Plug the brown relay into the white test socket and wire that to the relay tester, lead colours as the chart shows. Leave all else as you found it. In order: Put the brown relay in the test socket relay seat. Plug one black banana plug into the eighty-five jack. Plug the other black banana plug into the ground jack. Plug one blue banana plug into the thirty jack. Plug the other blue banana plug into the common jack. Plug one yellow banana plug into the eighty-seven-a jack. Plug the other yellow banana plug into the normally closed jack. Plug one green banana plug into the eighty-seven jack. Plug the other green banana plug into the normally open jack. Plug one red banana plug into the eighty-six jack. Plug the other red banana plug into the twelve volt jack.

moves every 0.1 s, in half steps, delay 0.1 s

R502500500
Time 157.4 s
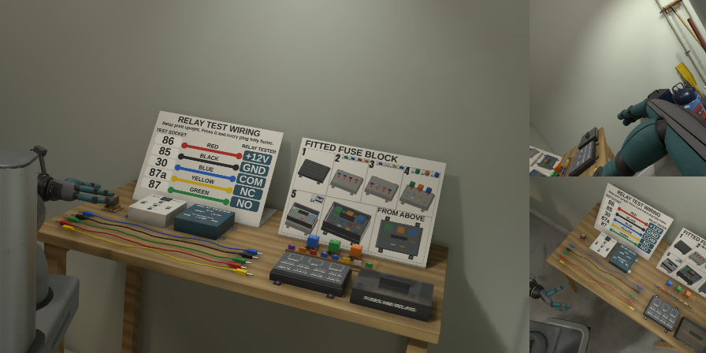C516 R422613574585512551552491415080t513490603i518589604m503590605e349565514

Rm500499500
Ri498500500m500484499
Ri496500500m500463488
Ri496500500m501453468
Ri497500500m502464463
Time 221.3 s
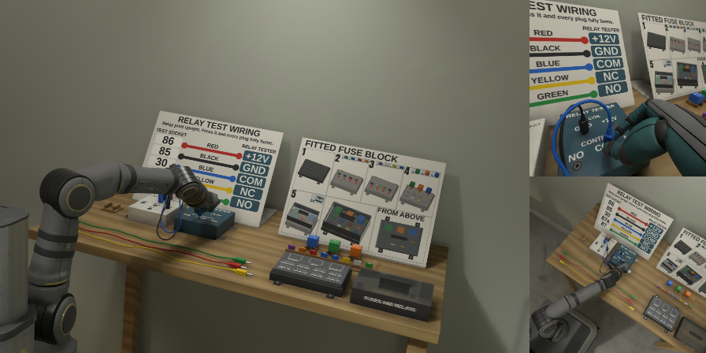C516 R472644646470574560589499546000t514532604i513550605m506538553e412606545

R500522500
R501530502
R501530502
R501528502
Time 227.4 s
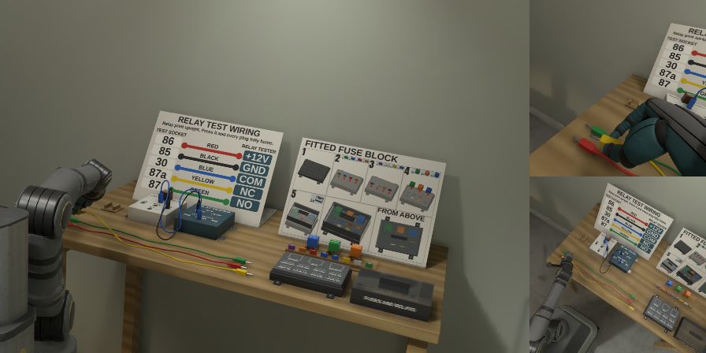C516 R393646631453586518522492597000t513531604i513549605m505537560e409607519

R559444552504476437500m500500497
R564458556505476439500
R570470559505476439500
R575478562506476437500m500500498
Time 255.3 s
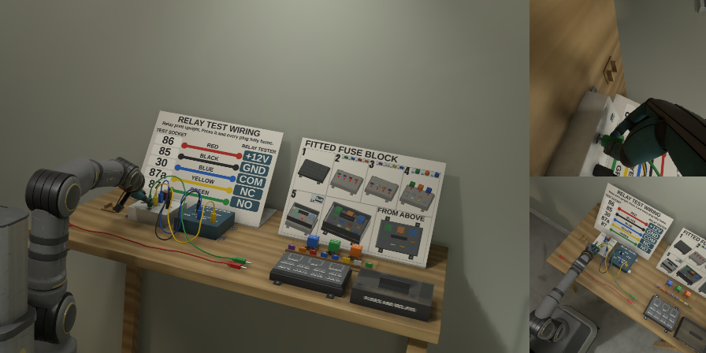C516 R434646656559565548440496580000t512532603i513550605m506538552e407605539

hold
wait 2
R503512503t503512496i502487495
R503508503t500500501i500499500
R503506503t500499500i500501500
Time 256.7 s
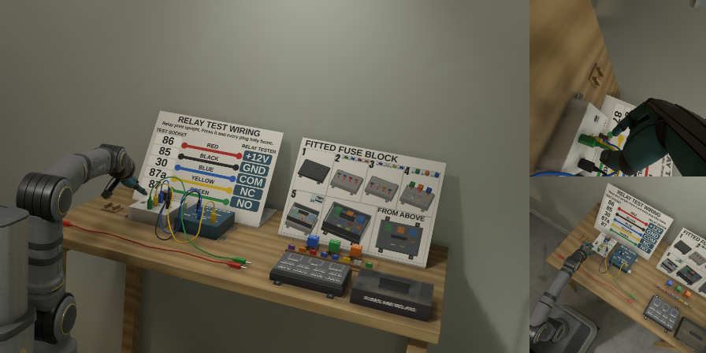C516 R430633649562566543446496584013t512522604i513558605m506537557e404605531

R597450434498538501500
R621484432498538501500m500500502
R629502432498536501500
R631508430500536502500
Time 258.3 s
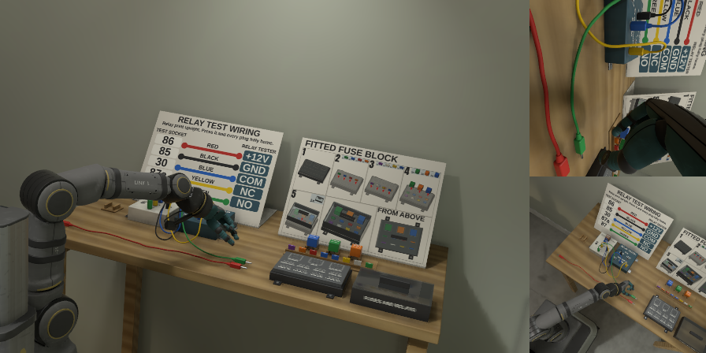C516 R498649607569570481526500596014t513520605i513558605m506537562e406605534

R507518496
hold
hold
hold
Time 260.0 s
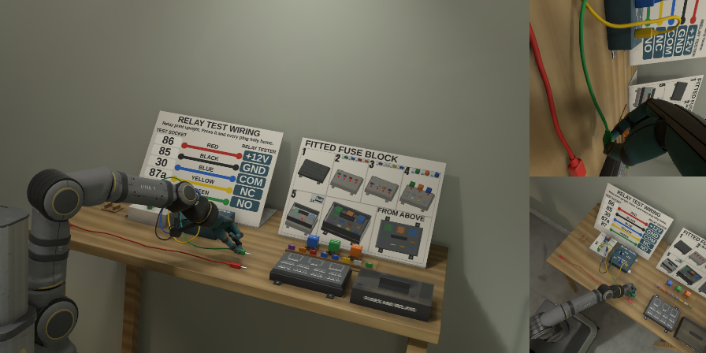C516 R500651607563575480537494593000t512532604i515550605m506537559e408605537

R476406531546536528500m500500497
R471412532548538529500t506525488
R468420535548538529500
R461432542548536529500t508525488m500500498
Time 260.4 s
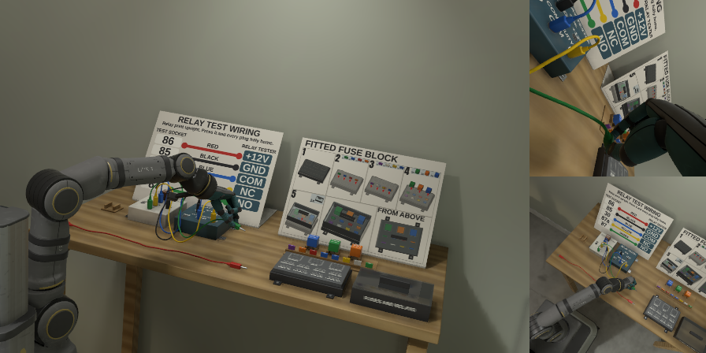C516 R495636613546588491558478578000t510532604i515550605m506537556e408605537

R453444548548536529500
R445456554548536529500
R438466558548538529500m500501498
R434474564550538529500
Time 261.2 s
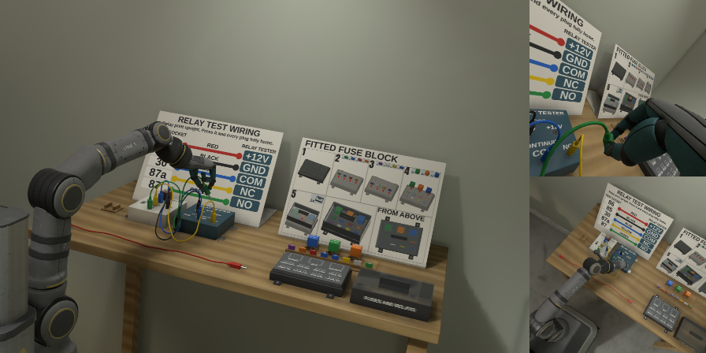C516 R474622633517593533593473527000t511532604i515550605m506538553e408605540

R435492562548536529500t508526488
R447520555546536528500
R460548545543532525500
R479576534536528522500
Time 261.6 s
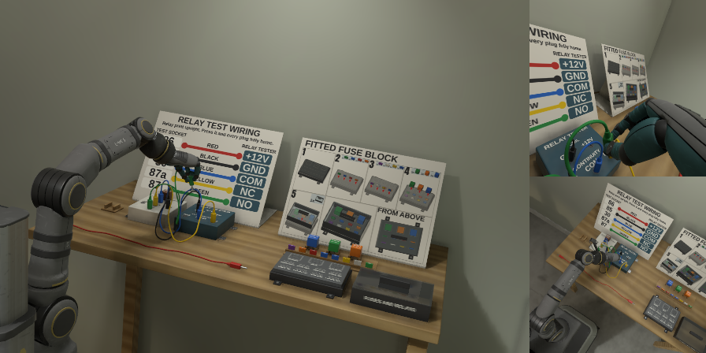C516 R463622644512583555599486500000t513532604i515550605m506538553e408606543

R490590522529522518500
R499588512523516514500
R502572507518512511500
R503544505
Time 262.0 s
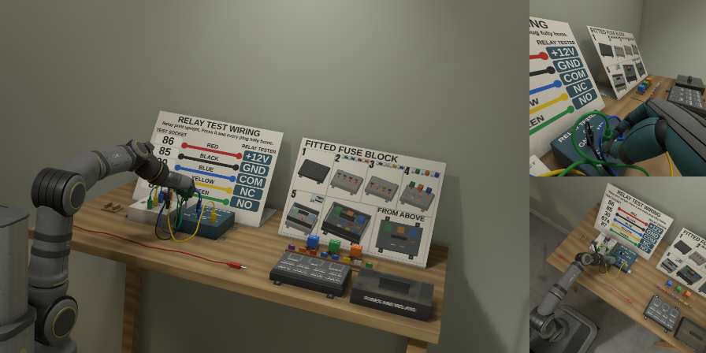C516 R460637649512573567599498486000t516532605i514550605m506538553e408606544

R501520502t500526487i504475488
hold
hold
R502500500
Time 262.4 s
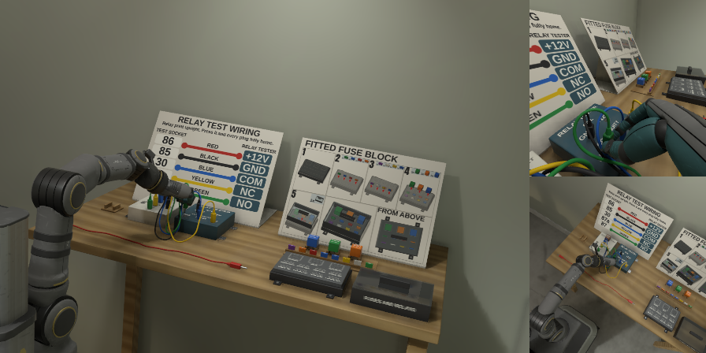C516 R461641649512572569599500483000t515532604i513550605m506538553e408606544

hold
hold
hold
R504500501500502500500
hold
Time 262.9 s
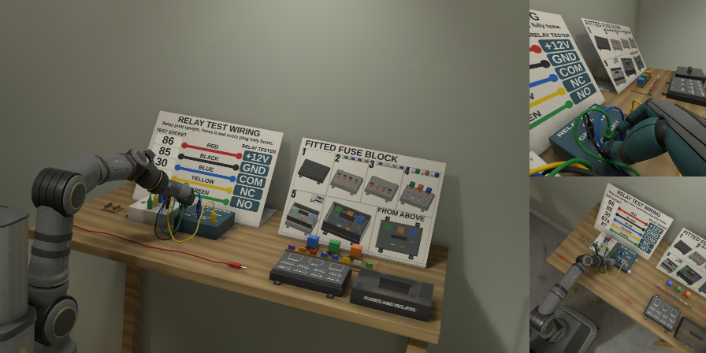C516 R461641649512572569599500483000t515532604i513550605m506538553e408606544

hold
hold
R500502500498500491500
R498506500496500484500
R498508500496500484500
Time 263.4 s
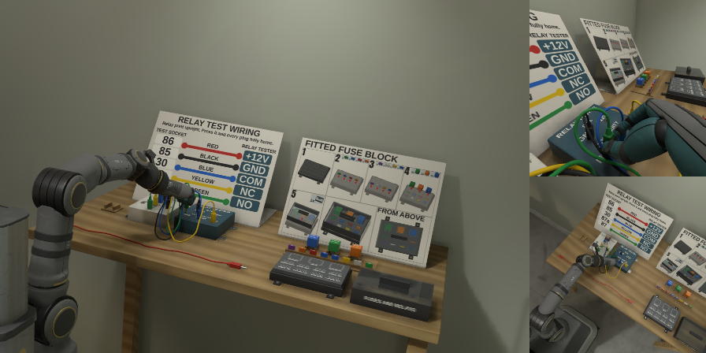C516 R461641649513572569598499483000t515532604i513550605m506538553e408606544

R500510500496500491500
R502514500
R502516500
hold
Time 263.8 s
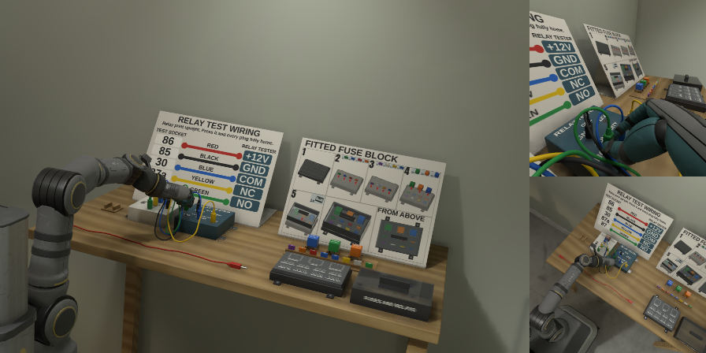C516 R461643649518572567598491483000t515532604i513550605m506538553e408606544

hold
hold
R502512500
R502522500
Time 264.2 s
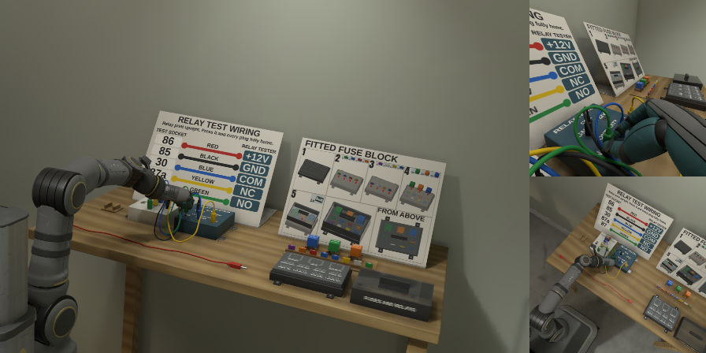C516 R461644649518572567598491483000t515533604i513551605m506538553e408606544

R502532500
R502532500
R504528501
R503524503
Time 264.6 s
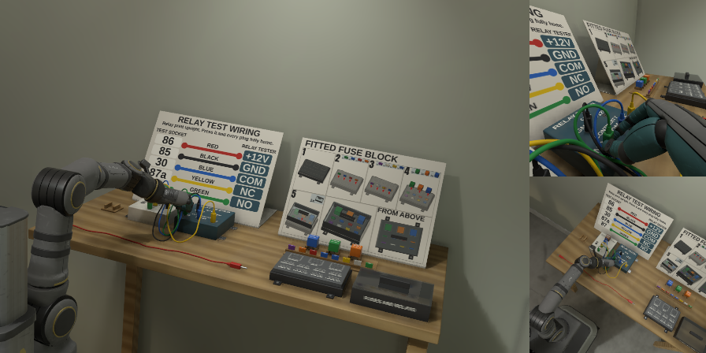C516 R460646649518571568598491483000t517533604i513550605m506538553e408606544

hold
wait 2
R505512503t499522490i505477489m500500501
R505510503t497509496i502488495m500500502
R505508503t495493500i500502499m500500505
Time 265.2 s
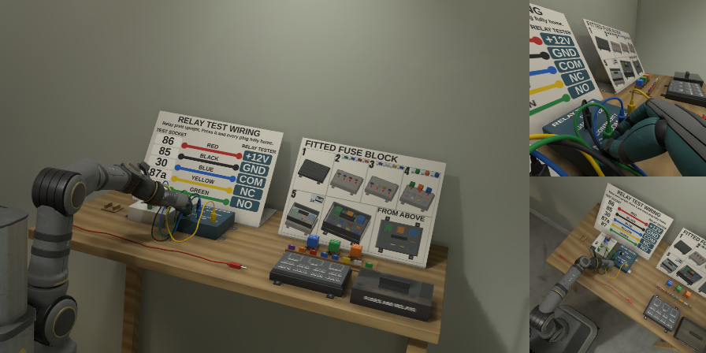C516 R460647649518571568598491483000t517533604i513550605m506538553e408606545

R504504501t495488500i499508500m500499505
R499486487t495488501i500509501
R491460469500498500500t496489500i500507501
R485424455500486500500t496491500i500502500m499500502
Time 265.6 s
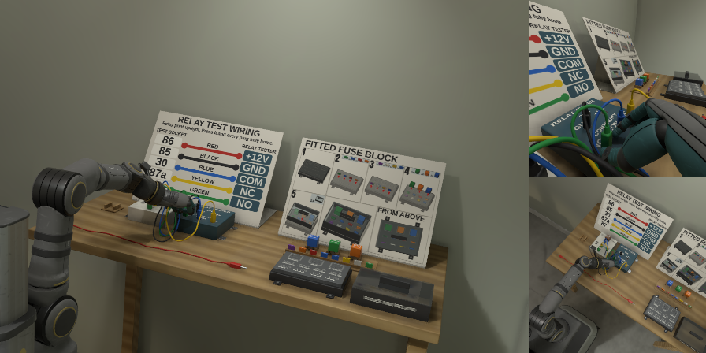C516 R461647648518572567598491483012t514523604i513558605m506537558e408606544

R478398449500472502500t498496500m499500504
R465380452497456503500t501501500i500499500m500499503
R444384459497444503500t502503500m500500502
R410416471497438503500t501503500m500500501
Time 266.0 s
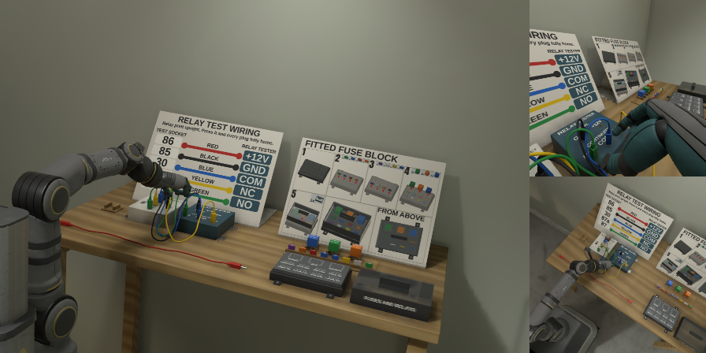C516 R455630639505573568600492500017t512518604i513559605m505536562e403605532

R379456481499436504500
R360488491497438503500
R353504495497440503500
R350512497497442503500
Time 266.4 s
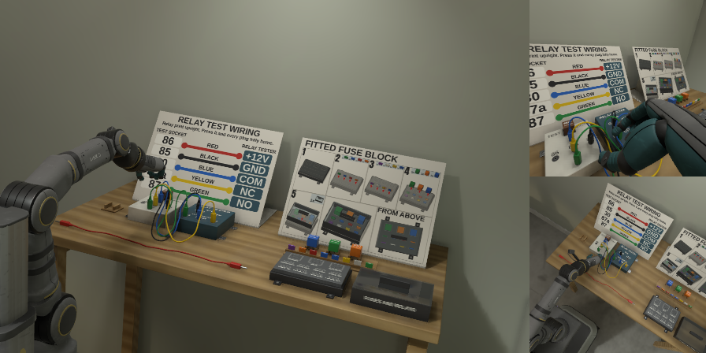C516 R434621636479573565593494537015t513520604i513558605m505536562e401607521

R350516497497442505500
R353524495497442505500
R360540497497440505500
R385570499497438503500
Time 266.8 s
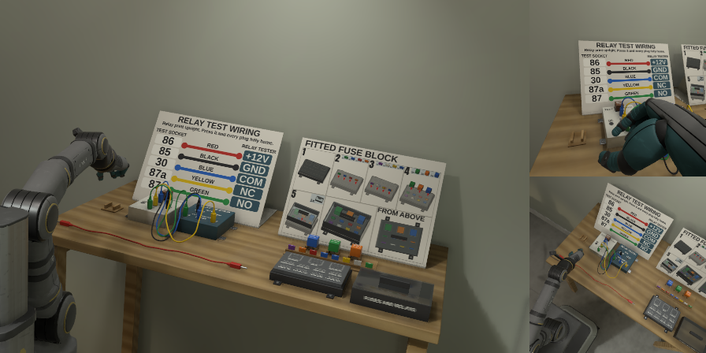C516 R407624634457573553575497566014t513520604i513558605m505536562e404608514

R411598500497438503500e562502510
R442620502497442503500
R463626501497448503500
R479612503497458503500
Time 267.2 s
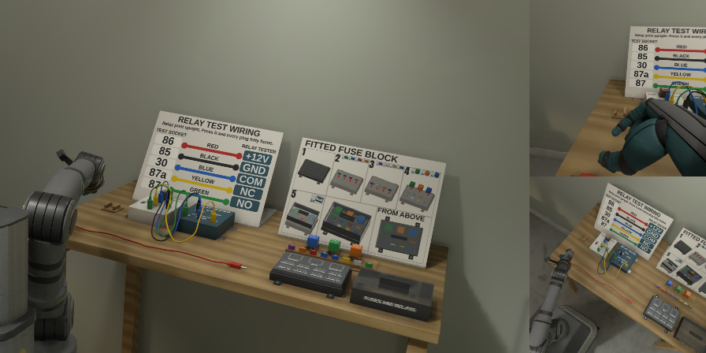C516 R392640633440573534547498588014t513520604i513558605m505536562e413609515

R487586501498468501500
R494550500
R498524500
hold
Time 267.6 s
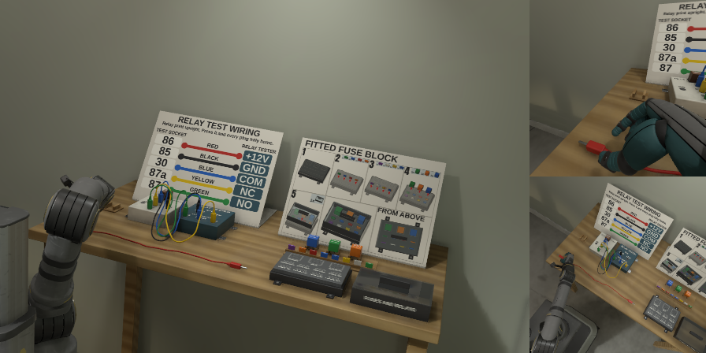C516 R389654633434572522531500595014t513520604i513558605m505536562e421609521

hold
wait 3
R501498502
R501498502500498500500
hold
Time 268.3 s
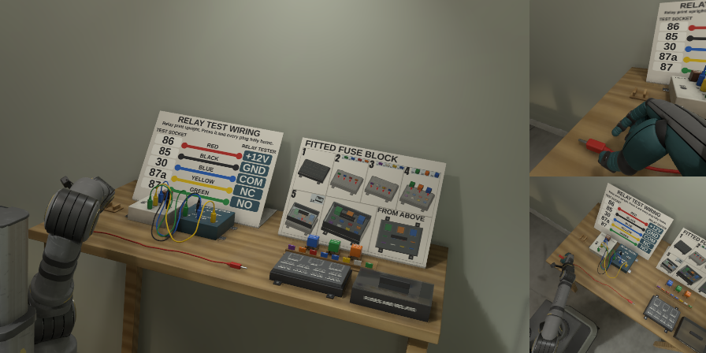C516 R389655633434572522531500595014t513520604i513558605m505536562e422609521

hold
hold
R486506507t500502500i500497500
R472512512500502500500t500504500i500495500
R468522512i500495500
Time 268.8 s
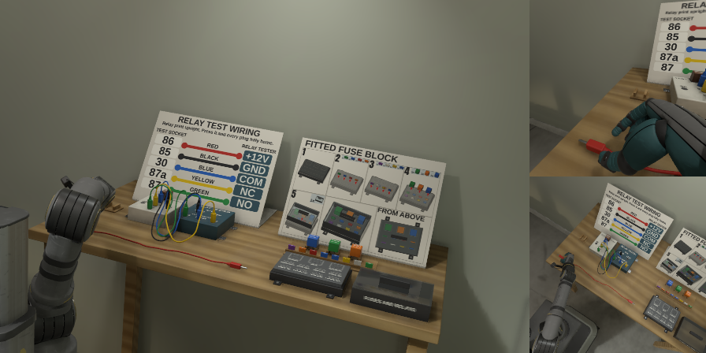C516 R389655634434572521530500595014t513520604i513558605m505536562e422609521

R475524508t500504500i500495500
R486520505t500504500i500495500
Ri500494500
Rt500504500i501494500
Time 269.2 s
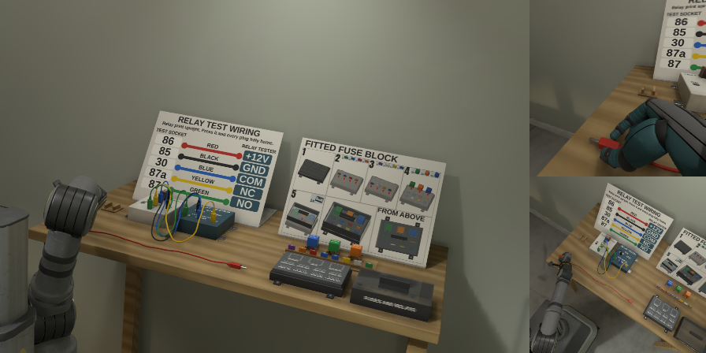C516 R384658635435573522531500595007t513525604i513553606m505536562e420608524

R501496502t500504500i501494500
R503476505498500493500t500504499i501494498
R508454508498498485500t501514495i502485493m500500498
R518430517494494467500t503523490i505477488m500500497
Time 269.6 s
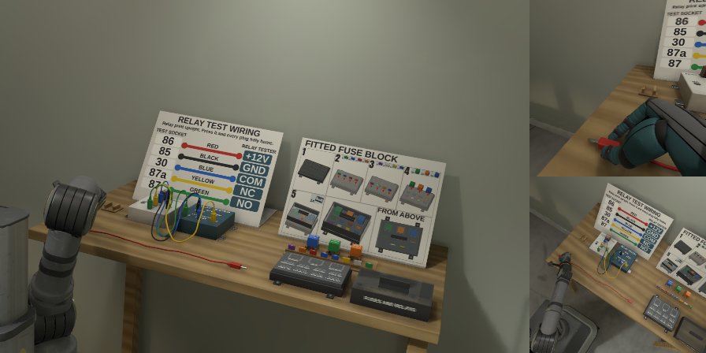C516 R384658635435573521531500595003t513527605i514548606m505536562e419608525

R528418526492490450500t503526488i505476487
R538414537491490438500t503526488i505475487m500500497
R545420542490490433500
R553432551490490433500m500500497
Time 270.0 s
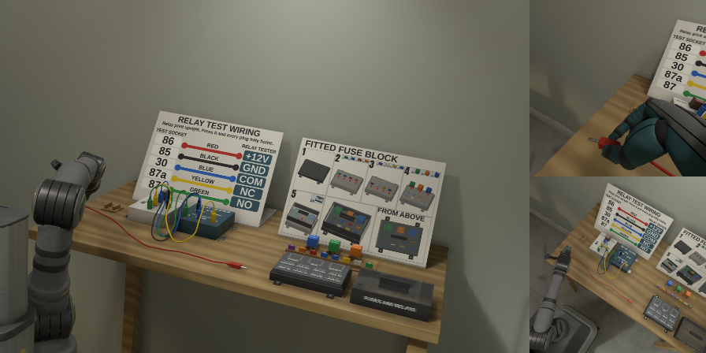C516 R388645639455588516526496597000t512528604i514547605m505537559e412606528

R560446557491488432500
R567460562491488432500
R572470566491488432500t504524489i505474486m500500498
R575478569491488432500
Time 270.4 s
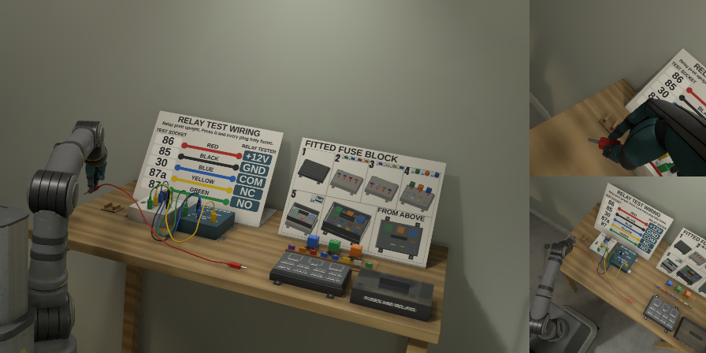C516 R399635648493599508517493598000t512529604i514547606m505537556e406606541

R575482569491488432500
R575486569491488432500t505524489m500500498
R574492566491488432500
R566514556490488433500
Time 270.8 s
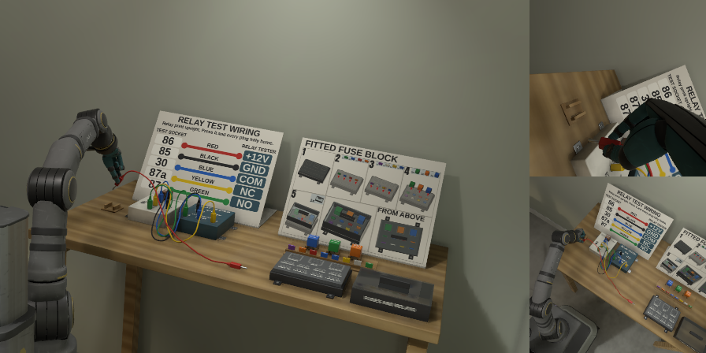C516 R414632660533594503507494600000t512529604i514547606m505537555e400609557

R556536541491488438500m500501499
R539552524494490449500
R524556510495492462500
R512540503498494477500
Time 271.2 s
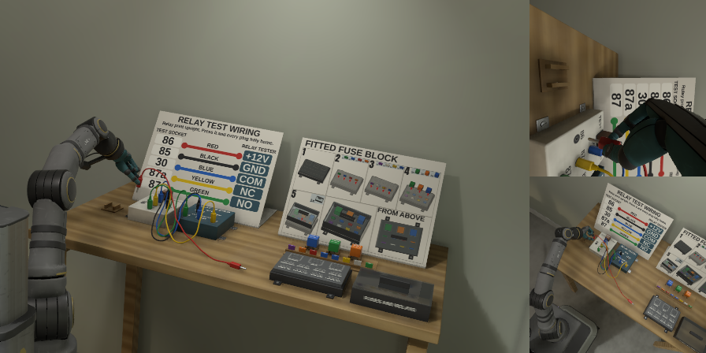C516 R425636668565576501499499600001t513529604i514547606m505538553e397613564

hold
hold
hold
hold
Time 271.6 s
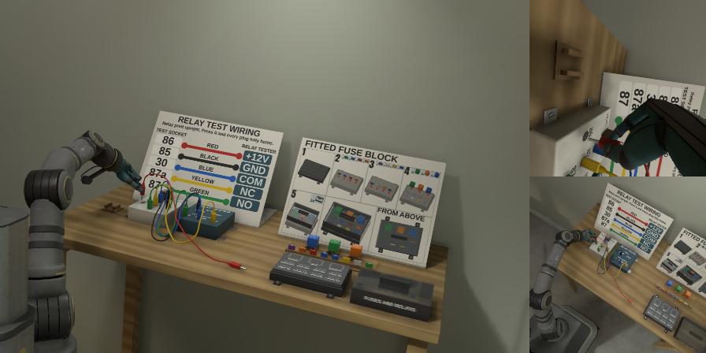C516 R426641668572569503496500600001t513529604i514547606m505538553e396612563

hold
R502500499
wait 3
R504502501508502500500
R505506503513500497500
R505508503513500497500e491496487
R503510503
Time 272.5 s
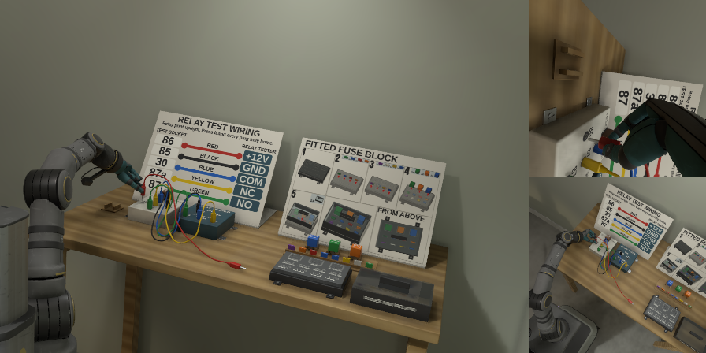C516 R427641669573568505497497600001t513529604i514547606m505538553e396612562

R502514500502500500500
R502516500
hold
hold
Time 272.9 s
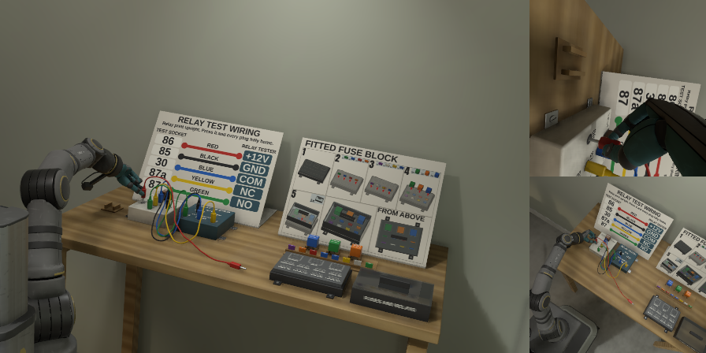C516 R427643669573568507497494600001t513529604i514547606m505538553e395612561

hold
R502512500
R502522500
R502530499
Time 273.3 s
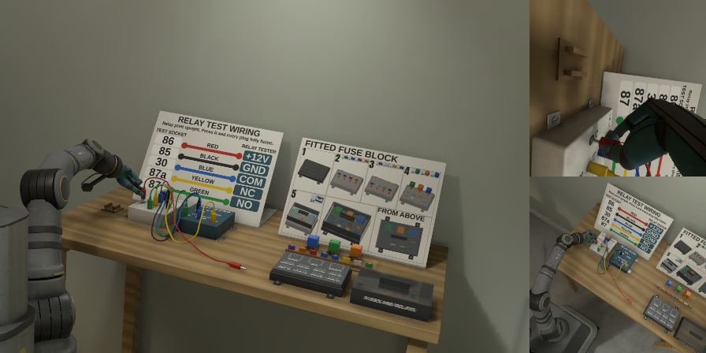C516 R427644669573568507496494600001t512529604i514547606m505538553e395612561

R502530499
R504526501t507524489
R504518501
hold
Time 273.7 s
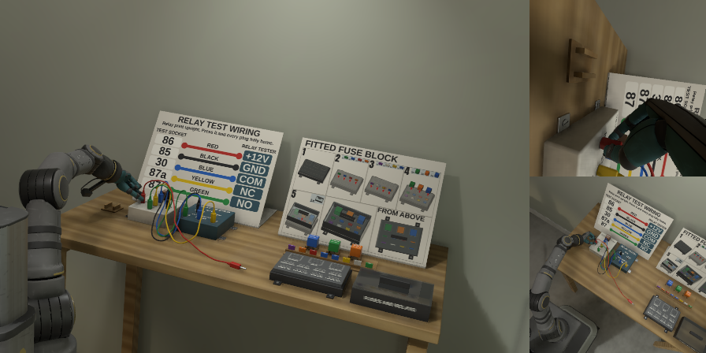C516 R427647669573568507496493600001t511529604i513547606m505538553e394612561

hold
R504512501t504513496i503486495
R504510501t500499500i500499500
R504506501i499501500
R501500502t501498500i499501499
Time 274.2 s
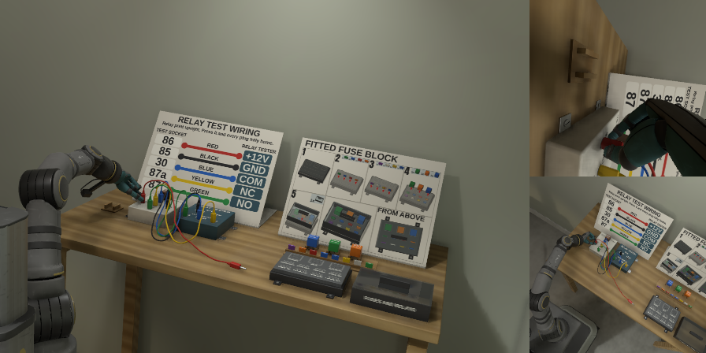C516 R427648669573568507496493600002t510528604i514549606m505538553e394612561

R486480498t501499500i500502500
R468460496t501498500i500502500
R463424484500502500500t501492500i499509500m500499503
R472396470500506500500t501493500m500498504
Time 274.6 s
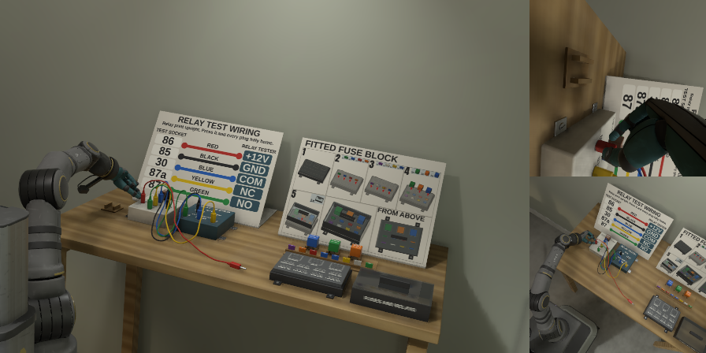C516 R423644668573568507496494600006t511526604i513551606m505538553e394612561

R498376452498510501500t501496500m500499506
R525380436498512501500i500502500
R562414419498514501500
R594452408498514501500t500500501m500500502
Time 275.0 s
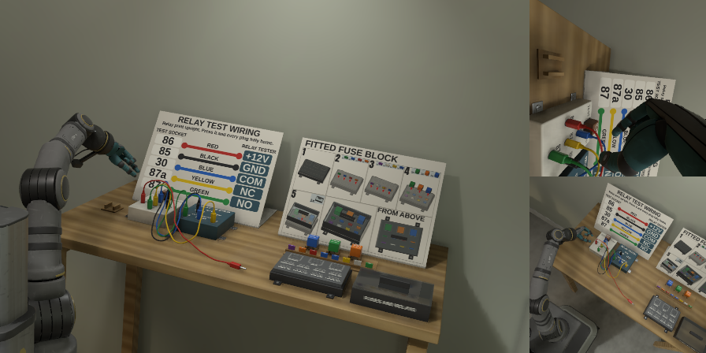C516 R423624660573568502502495600014t512520604i513559606m505536559e396610557

R615486404498514501500m500500502
R622500403498512501500
R624508404497512503500m500500502
R624508402497512503500
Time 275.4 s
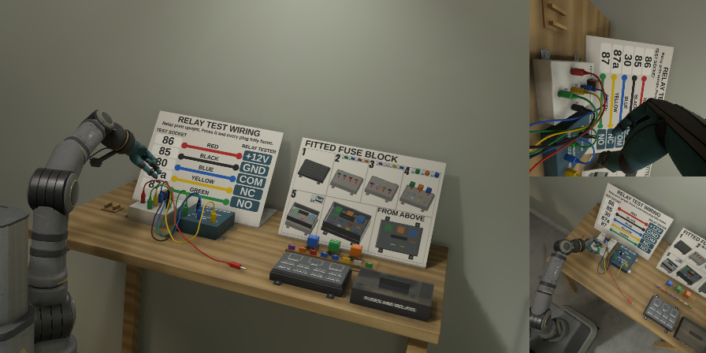C516 R443621643572569496509496599014t512520605i513558606m505536561e405606544

R624508404498512501500
R624508402498512501500m500501501e543506430
R624510404498512501500e539510436
R621514405497512503500
